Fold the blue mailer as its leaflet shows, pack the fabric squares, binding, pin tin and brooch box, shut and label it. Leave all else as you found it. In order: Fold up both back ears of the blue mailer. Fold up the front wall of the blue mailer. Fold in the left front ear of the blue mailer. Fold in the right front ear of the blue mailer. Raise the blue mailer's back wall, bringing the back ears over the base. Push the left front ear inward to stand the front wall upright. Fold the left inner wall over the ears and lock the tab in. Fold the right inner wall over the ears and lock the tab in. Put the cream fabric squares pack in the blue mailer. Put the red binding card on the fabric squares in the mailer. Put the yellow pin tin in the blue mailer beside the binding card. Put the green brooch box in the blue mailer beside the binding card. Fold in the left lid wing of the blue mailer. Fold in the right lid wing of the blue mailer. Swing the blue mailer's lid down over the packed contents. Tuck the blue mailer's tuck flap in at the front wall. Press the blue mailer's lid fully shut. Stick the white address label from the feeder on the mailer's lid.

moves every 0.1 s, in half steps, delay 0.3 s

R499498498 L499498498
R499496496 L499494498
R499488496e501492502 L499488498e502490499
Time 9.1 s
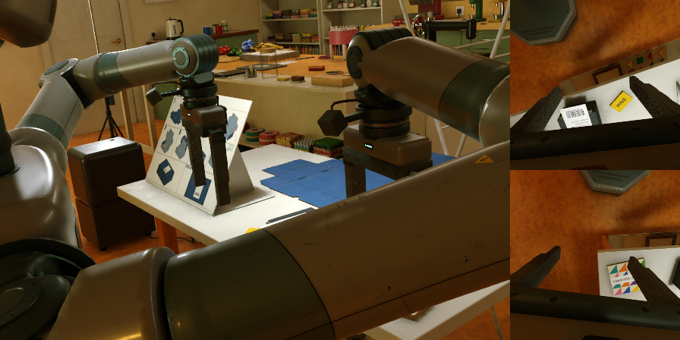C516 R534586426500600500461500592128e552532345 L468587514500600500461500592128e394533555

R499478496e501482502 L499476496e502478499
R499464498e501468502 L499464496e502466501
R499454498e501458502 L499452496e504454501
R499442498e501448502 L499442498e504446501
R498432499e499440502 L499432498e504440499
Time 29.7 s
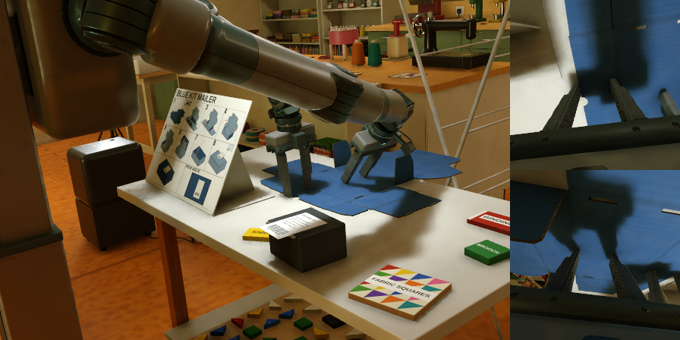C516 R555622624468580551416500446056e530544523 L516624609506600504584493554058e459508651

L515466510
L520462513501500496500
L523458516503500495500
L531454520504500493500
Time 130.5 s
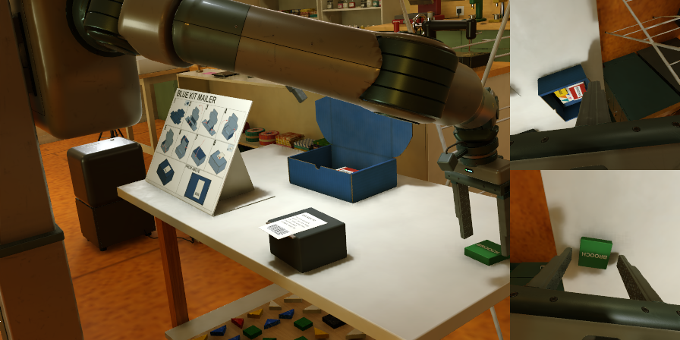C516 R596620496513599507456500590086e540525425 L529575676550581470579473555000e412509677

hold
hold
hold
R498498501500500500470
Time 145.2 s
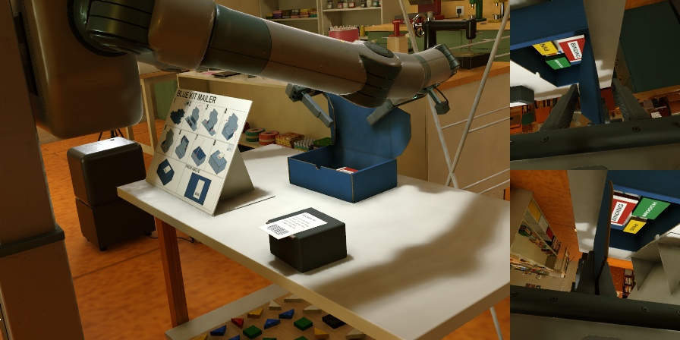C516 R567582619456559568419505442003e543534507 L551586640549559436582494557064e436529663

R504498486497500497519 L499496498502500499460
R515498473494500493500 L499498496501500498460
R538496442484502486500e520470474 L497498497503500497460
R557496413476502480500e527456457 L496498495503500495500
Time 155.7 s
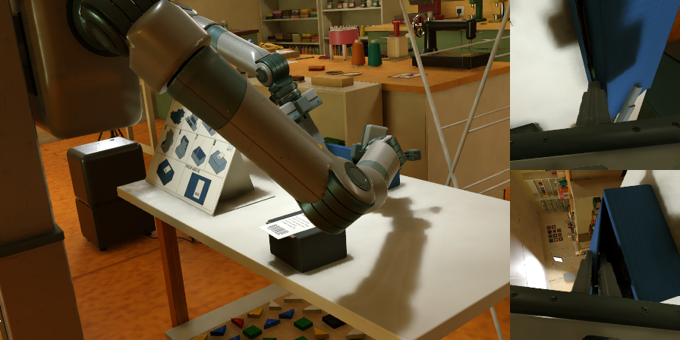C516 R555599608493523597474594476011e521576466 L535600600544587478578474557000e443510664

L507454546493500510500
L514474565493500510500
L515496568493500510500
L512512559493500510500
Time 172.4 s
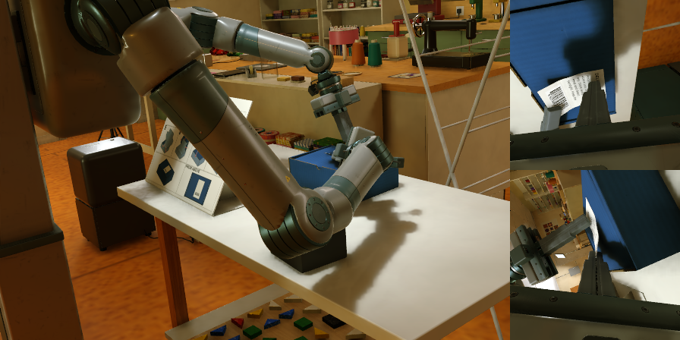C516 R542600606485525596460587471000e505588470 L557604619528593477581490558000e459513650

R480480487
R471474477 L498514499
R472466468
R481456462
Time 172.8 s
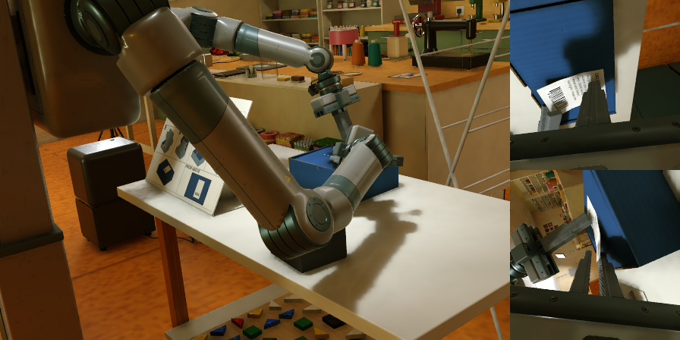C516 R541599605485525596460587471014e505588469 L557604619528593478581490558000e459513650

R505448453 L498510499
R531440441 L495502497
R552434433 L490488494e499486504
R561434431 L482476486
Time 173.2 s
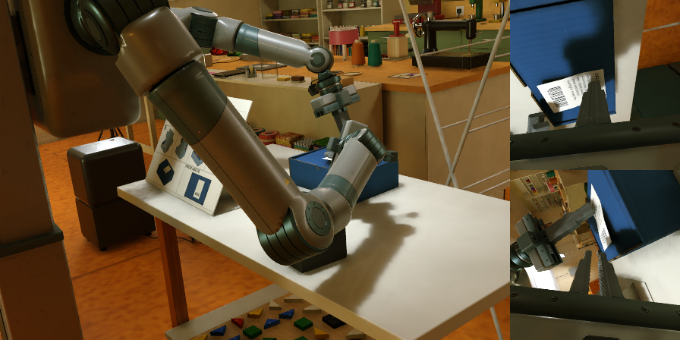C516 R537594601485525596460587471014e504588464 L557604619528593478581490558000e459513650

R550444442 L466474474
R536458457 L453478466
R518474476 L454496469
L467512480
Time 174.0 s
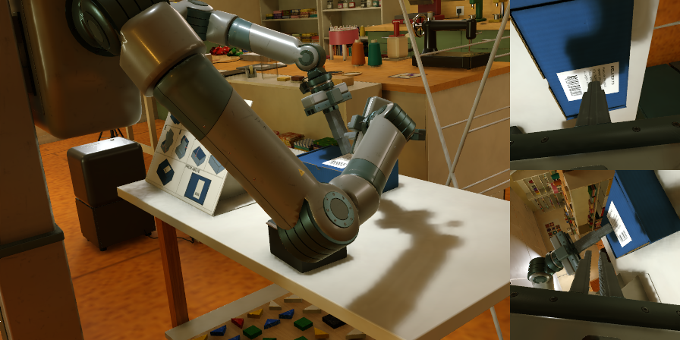C516 R548580586485525596460587471014e512581452 L550602614528593478581489558000e455509654

L493492496e502492499
L487478491
R498498501 L472472481
L458474470
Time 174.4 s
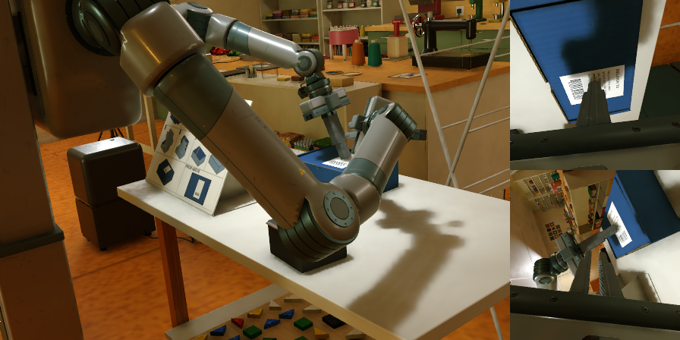C516 R549580586485525596460587471014e512581452 L549605614529593478581489558000e455510654

L454490469
L461506474
L477520484
L487526491
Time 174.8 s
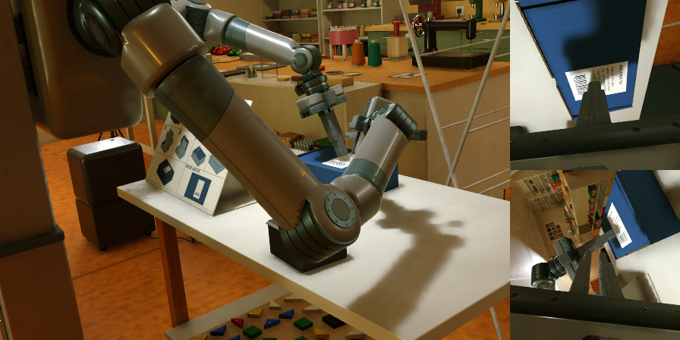C516 R549580586485525596460587471014e512581452 L546602611528593478581489558000e453507656

L495524495
hold
L498492499
L498476499e504484499
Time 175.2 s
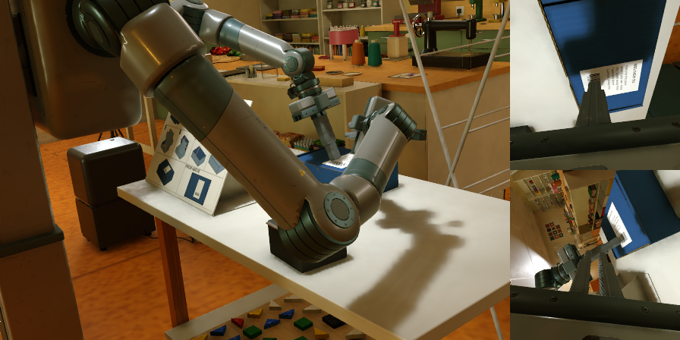C516 R549580586485525596460587471014e512581452 L541604608528593478581489558000e452507657

L498464499
L498456501
L496468499
hold
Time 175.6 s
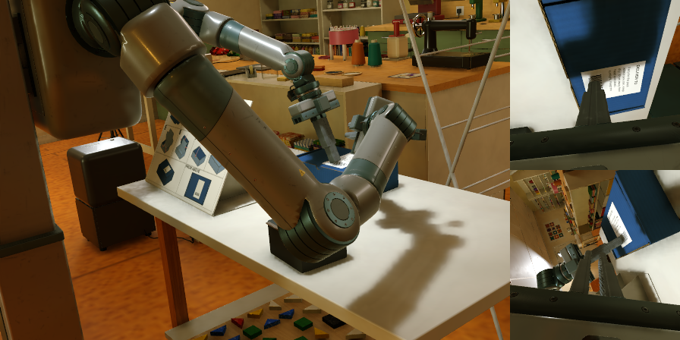C516 R549580586485525596460587471014e512581452 L541604608528593478581490558000e452507657

hold
hold
hold
hold
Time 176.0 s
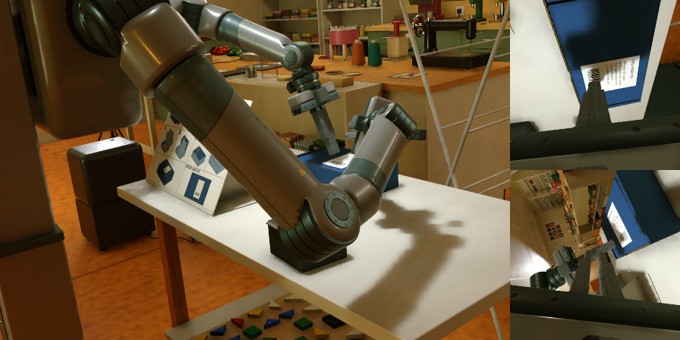C516 R549580586485525596460587471014e512581452 L541599608528593478581489558000e451504658

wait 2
R498498499500500500540 L497476503500500500540
R498498499500500500540 L494454508500500500540
R498498499500500500540 L484430523500500500540
R498498501500500500527e499500504 L470418542500500500540e461454530
L456414566500500500538e439452542
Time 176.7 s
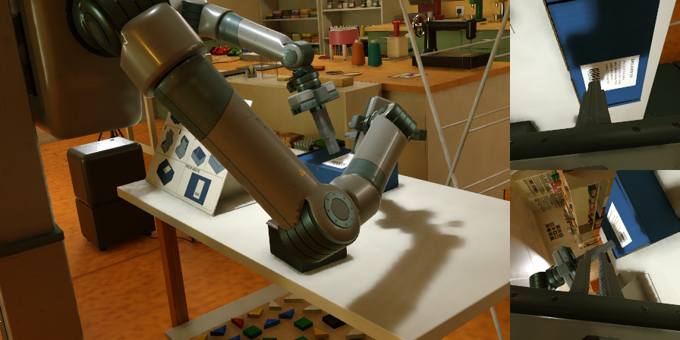C516 R549580586485525596460587471022e512581452 L541598608528593478581490558003e451503658

R496498501e502498506 L445416584e426454546
Re502500506 L441422594e420462548
L443430591e422466541
L452442574e435478533
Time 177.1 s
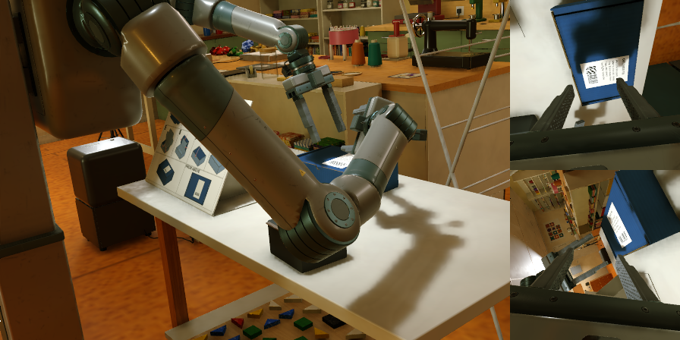C516 R549580586485525596459587471080e512581452 L538587613528593478581489558081e446496663

L463456552e454484521
L477474529
hold
hold
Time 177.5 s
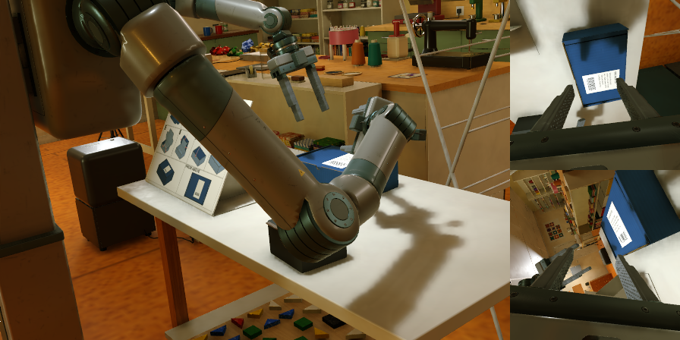C516 R548580586485525596460587471080e512581452 L530576628528593478581489558081e433490670

hold
hold
hold
hold
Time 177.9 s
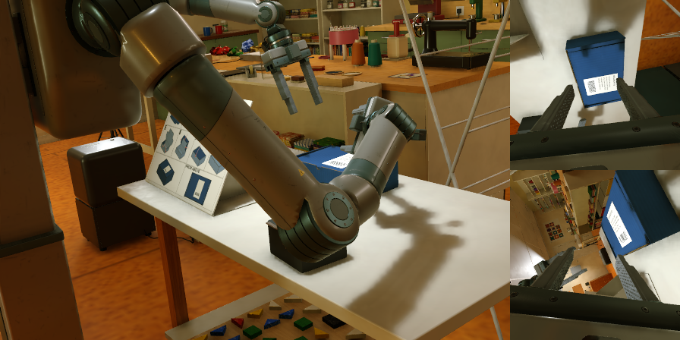C516 R549580586485525596459587471080e512581452 L527573632528593478581490558081e429489672

hold
L499498496
hold
hold
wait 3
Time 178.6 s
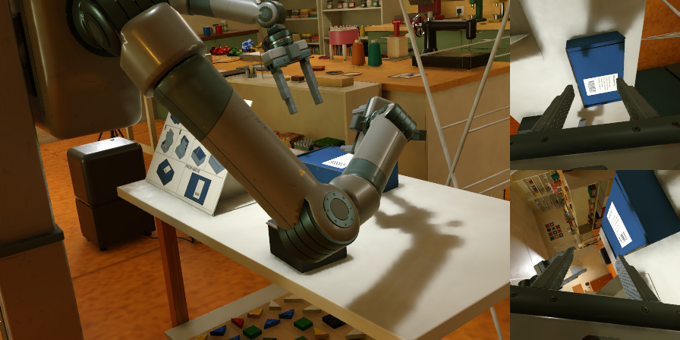C516 R549580586485525596459587471080e512581452 L527573632528593478581490558081e429489672

hold
hold
hold
hold
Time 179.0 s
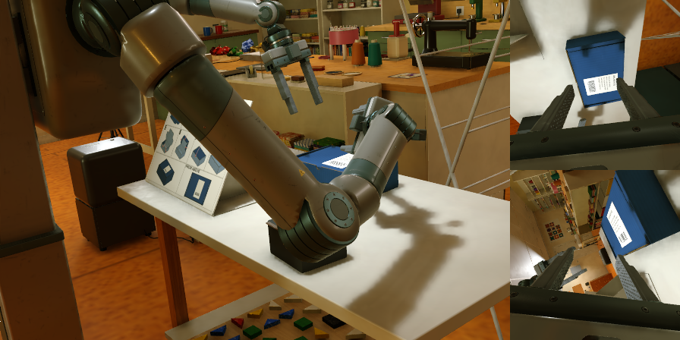C516 R549580586485525596459587471080e512581452 L527573632528593478581490558081e429489672

hold
hold
hold
hold
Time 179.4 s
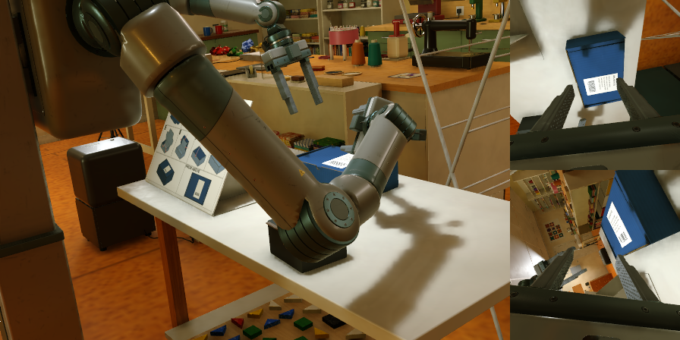C516 R549580586485525596459587471080e512581452 L527573632528593478581490558081e429489672

done
